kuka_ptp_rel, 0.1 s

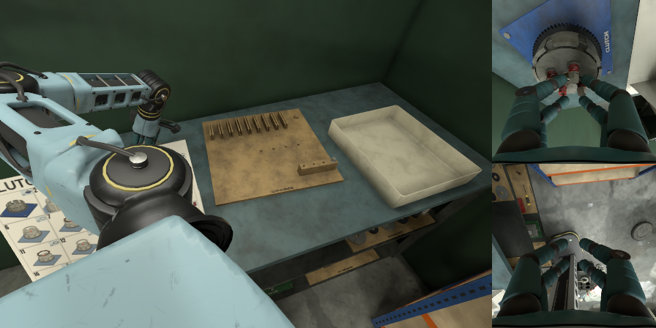R joints 95 64 -84 113 -84 99 -23, 434 -259 274, 0 0 -100, -30 -96 0, 15, tips 19 -16 131, 19 15 131, -19 16 131, -19 -16 131. L joints 78 124 -104 96 -106 78 -149, 95 687 123, -33 21 -92, -58 -82 3, 18, tips 19 17 130, 19 -17 131, -19 -15 130, -19 15 130. Torso joints 740. Base. Head 58 49. Camera 93 68 638, 34 56 -75, 85 -52 0

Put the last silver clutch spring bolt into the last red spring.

L: PTP_REL {A1 0.12, A2 -0.08, A3 1.57, A4 1.14, A5 0.35, A6 1.42, A7 4.17}
L: GRIP(20.6)
L: SET_ring({ring_x 0.0, ring_y 0.9, ring_z 0.5})
